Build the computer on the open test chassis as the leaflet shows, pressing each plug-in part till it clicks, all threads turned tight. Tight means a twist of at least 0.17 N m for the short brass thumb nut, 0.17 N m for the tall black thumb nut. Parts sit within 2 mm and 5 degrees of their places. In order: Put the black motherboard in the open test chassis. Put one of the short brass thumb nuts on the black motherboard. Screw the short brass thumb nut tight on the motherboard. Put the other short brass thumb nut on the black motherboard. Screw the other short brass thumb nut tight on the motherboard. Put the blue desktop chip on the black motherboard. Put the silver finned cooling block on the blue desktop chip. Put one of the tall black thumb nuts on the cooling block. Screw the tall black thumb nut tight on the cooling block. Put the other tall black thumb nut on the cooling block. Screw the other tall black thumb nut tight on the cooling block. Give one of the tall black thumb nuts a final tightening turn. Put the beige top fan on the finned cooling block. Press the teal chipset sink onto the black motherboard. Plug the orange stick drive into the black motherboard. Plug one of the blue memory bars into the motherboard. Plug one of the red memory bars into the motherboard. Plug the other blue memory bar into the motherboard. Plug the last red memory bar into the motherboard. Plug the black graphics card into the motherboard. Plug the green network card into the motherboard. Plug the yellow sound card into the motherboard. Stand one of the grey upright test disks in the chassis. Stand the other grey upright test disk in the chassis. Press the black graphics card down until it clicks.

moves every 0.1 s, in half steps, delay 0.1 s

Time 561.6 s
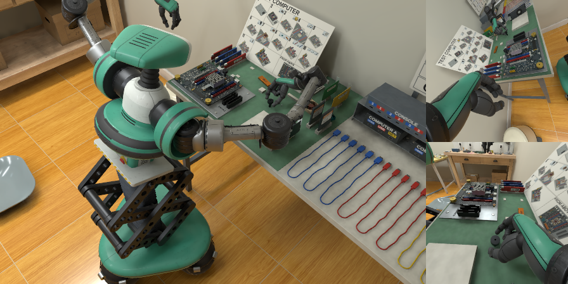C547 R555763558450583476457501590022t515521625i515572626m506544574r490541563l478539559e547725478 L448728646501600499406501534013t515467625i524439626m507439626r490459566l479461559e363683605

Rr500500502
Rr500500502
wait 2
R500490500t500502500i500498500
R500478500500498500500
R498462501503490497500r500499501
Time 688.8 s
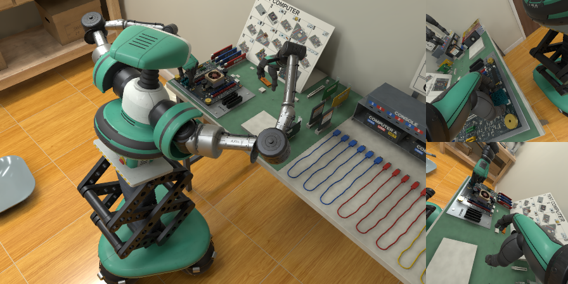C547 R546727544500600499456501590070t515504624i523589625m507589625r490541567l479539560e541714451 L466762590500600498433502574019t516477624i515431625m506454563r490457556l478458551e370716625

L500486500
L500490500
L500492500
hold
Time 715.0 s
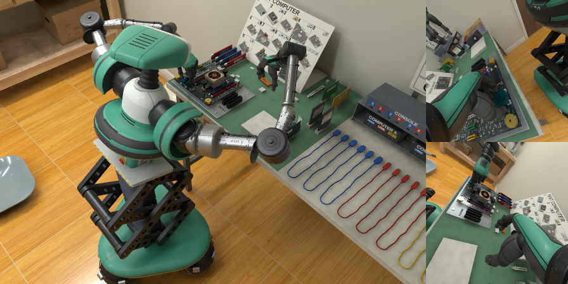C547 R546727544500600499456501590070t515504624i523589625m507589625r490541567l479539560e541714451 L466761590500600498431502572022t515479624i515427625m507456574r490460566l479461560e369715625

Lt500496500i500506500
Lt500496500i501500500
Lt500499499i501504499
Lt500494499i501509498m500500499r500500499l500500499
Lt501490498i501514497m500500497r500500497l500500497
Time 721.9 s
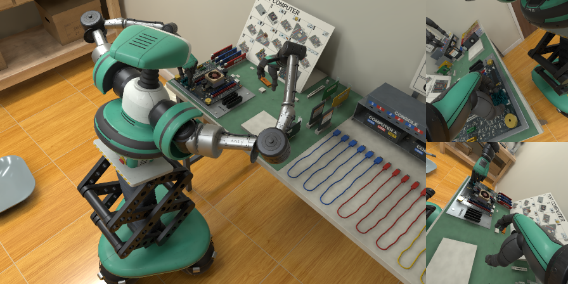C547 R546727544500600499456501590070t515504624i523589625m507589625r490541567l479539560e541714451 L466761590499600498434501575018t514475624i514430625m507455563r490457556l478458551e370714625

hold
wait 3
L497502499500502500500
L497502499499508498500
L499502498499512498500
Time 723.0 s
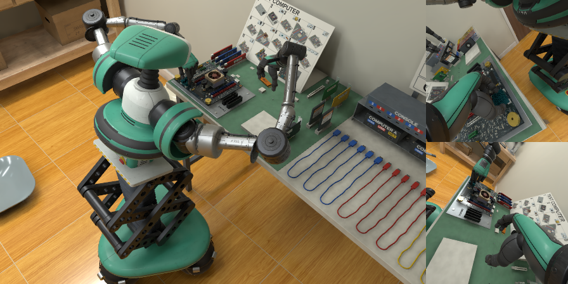C547 R547727544500600499456501590070t515504624i523589625m507589625r490541567l479539560e541714451 L466761590500600498444502583018t517476624i514430625m507455563r490457556l478458551e373712626

L497502497498516501500
L497502497498512501500
Lt497484496
hold
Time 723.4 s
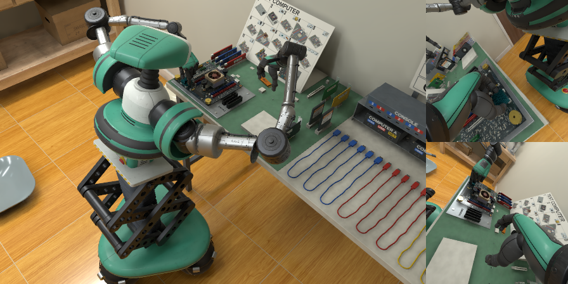C547 R547727544500600499456501590070t515504624i523589625m507589625r490541567l479539560e541714451 L466761590500600497450502587018t518476624i514430625m507455563r490457556l478458551e374711626

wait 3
L497502497501494502500t495484495
L498500494501486502500
L498500494500478500500
L497500499500476500500
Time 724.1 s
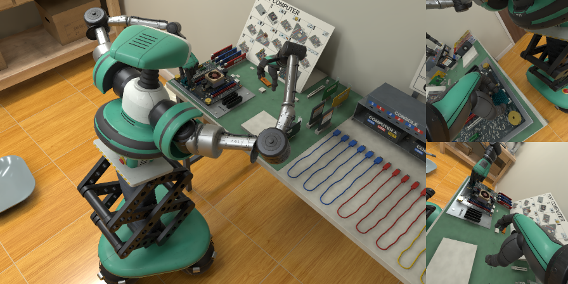C547 R547727544500600499456501590070t515504624i523589625m507589625r490541567l479539560e541714451 L466761590500600498442502581018t516476624i514431625m507455563r490457556l478458551e372712626

L497496499500482500500
L499490498500490500500
L500482500
L501474502t501483496
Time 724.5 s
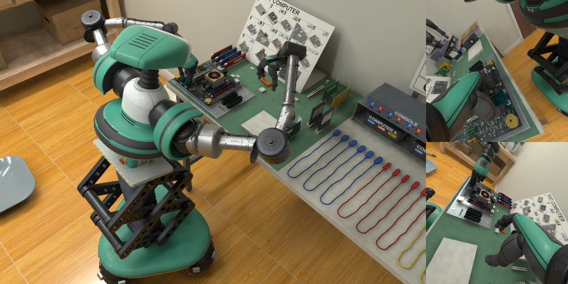C547 R546727544500600499456501590070t515504624i523589625m507589625r490541567l479539560e541714451 L466760590500600498435501576018t513476624i514431625m507455563r490457556l478458551e370713625

L505470507
L506468511
L508472514
L507478512t504483496
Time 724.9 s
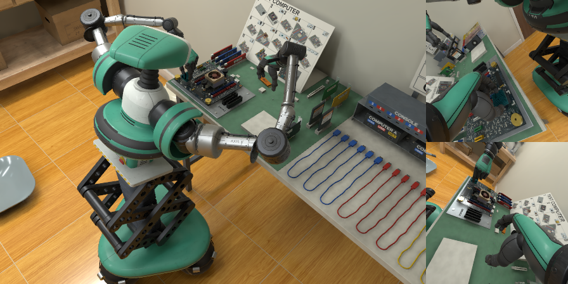C547 R546727544500600499456501590070t515504624i523589625m507589625r490541567l479539560e541714451 L467754591500600498435501576018t512476624i515431625m507455563r490457556l478458551e371711625

L505488507
L501496502
hold
hold
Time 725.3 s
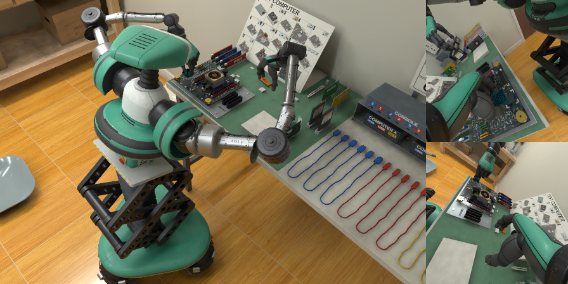C547 R546727544500600499456501590070t515504624i523589625m507589625r490541567l479539560e541714451 L467752593500600498435501576018t514476624i515431625m507455563r490457556l478458551e372710625

L500500500499500503500t502479495i503521494
L499504498498500505500t503478494i504522493
L499506498494500507500t503477494i504523493
L499508498493500509500
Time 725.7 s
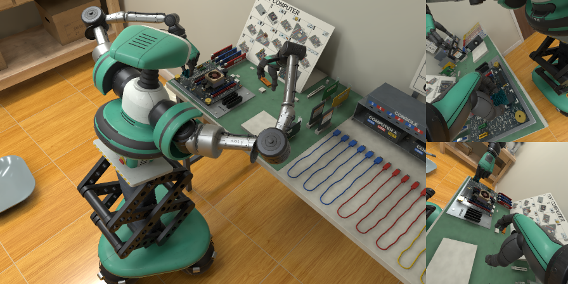C547 R546727544500600499456501590070t515504624i523589625m507589625r490541567l479539560e541714451 L467753592497600496435501576018t514476624i515431625m507455563r490457556l478458551e373709625

L499508496493500511500
L499508496493500511500
L497508497493500509500
L497508497493500509500
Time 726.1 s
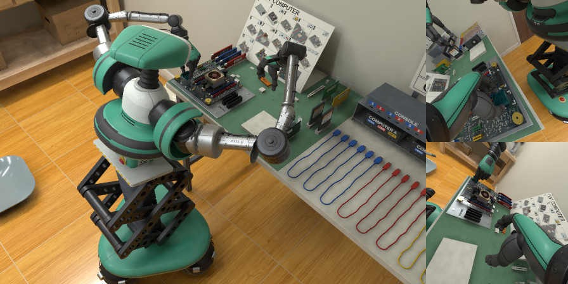C547 R547727544500600499456501590070t515504624i523589625m507589625r490541567l479539560e541714451 L467755592489599490435500576018t514476624i515431625m507455563r490457556l478458551e376708626

L499508496493500511500
L499508498493500511500
L499510496493500511500
L499510496495500508500
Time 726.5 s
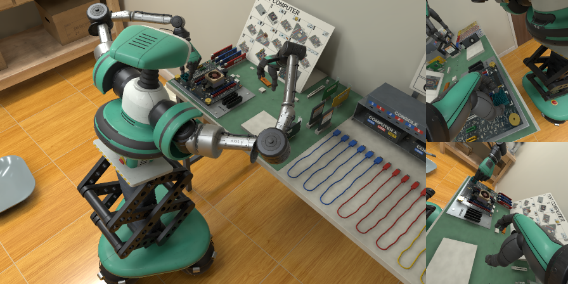C547 R547727544500600499456501590070t515504624i523589625m507589625r490541567l479539560e541714451 L466756591482597486435499576018t514476624i515431625m507455563r490457556l478458551e379707627

L499512498496500506500
L497512499497500503500
L497508499499500503500
hold
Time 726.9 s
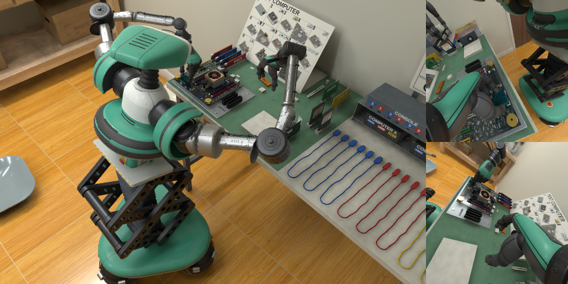C547 R546727544500600499456501590070t515504624i523589625m507589625r490541567l479539560e541714451 L466759591478596484435498576018t514476624i515431625m507455563r490457556l478458551e380707627

L500500500
Lt504477494
hold
hold
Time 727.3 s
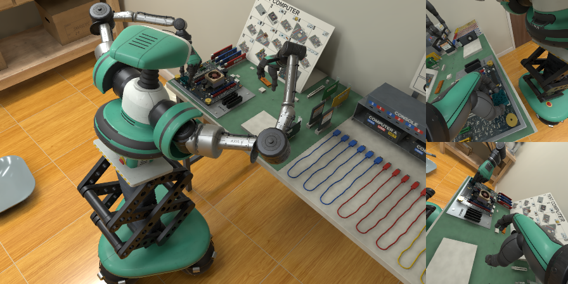C547 R546727544500600499456501590070t515504624i523589625m507589625r490541567l479539560e541714451 L466759591478596484435498576018t516476624i515431625m507455563r490457556l478458551e380707627

L499502498
L501506497
L501508497
L500506500
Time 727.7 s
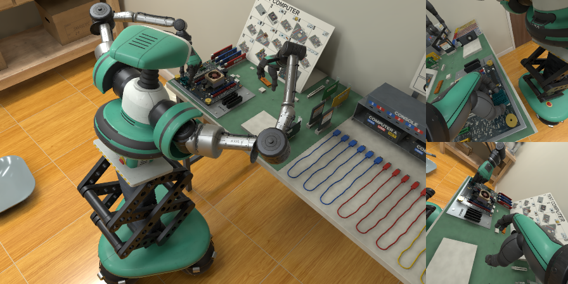C547 R546727544500600499456501590070t515504624i523589625m507589625r490541567l479539560e541714451 L466760590478596484435498576018t516476624i515431625m507455563r490457556l478458551e381707627

L500506500
L500506500
hold
hold
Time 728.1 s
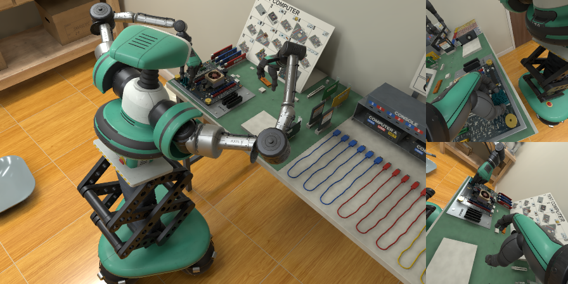C547 R546727544500600499456501590070t515504624i523589625m507589625r490541567l479539560e541714451 L466761590478596484435498576018t517476624i515431625m507455563r490457556l478458551e381707627

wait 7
Lt500477493
hold
hold
hold
L505500502501500502500
L507500502
L509502501
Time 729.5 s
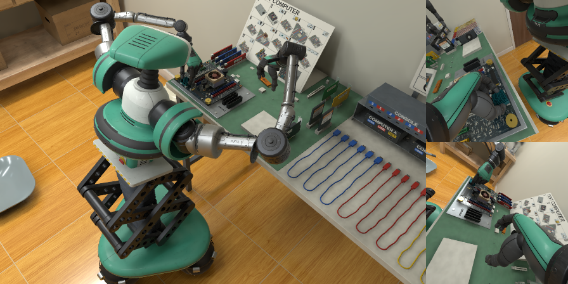C547 R546727544500600499456501590070t515504624i523589625m507589625r490541567l479539560e541714451 L467761590477596485435497576018t516476624i515431625m507455563r490457556l478458551e382706628

L509502501
L509502501
L507502502
L507502502
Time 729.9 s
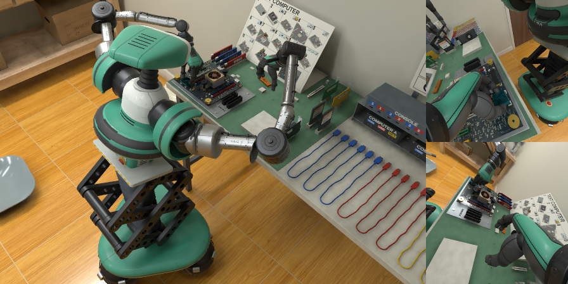C547 R546727544500600499456501590070t515504624i523589625m507589625r490541567l479539560e541714451 L467761590477596485435497576018t517477624i516432625m507455563r490457556l478458551e383705628

L505500502
hold
hold
Lt498476493i502520493
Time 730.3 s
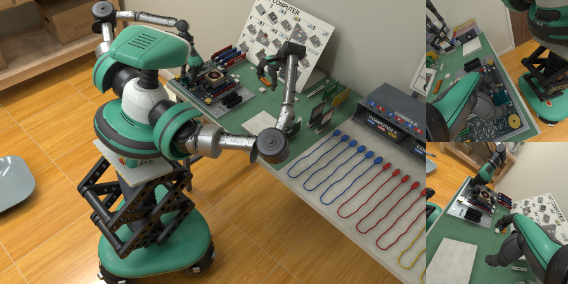C547 R546727544500600499456501590070t515504624i523589625m507589625r490541567l479539560e541714451 L468760590477596485435496576018t517477624i516432625m507455563r490457556l478458551e383705628

hold
hold
L505504502499498496500
L505504502499498492500
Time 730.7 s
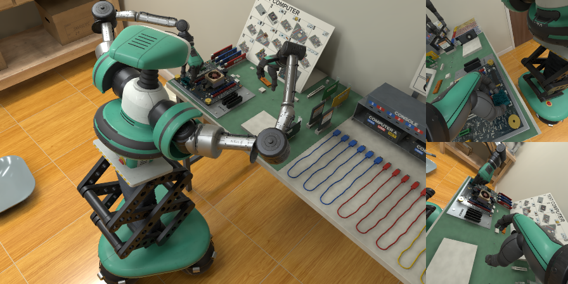C547 R546727544500600499456501590070t515504624i523589625m507589625r490541567l479539560e541714451 L468760590478596484435498576019t517478624i515433625m507455563r490457556l478458551e383705628

L505504502500498487500
L503504503501498485500
L503504503501498485500
L503504501501498487500
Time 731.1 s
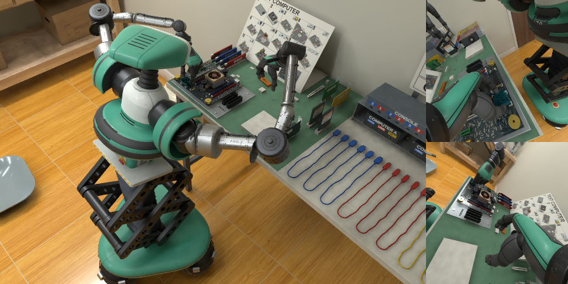C547 R546727544500600499456501590070t515504624i523589625m507589625r490541567l479539560e541714451 L467760590486598485435502576018t517477624i515433625m507455563r490457556l478458551e379708627

L503504501500498489500
L503502503501498491500
L505502502502500493500
hold
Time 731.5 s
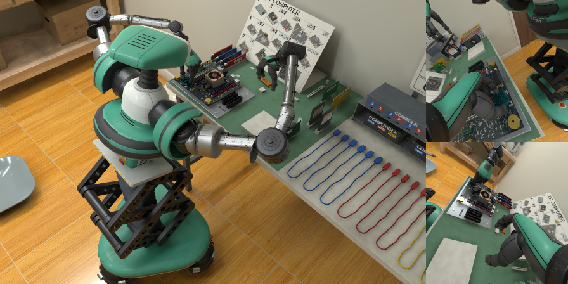C547 R546727544500600499456501590070t515504624i523589625m507589625r490541567l479539560e541714451 L467760590491599486435504575018t517478624i515433625m507455563r490457556l478458551e376710627

L505502502
hold
Lt497476493
L501502502
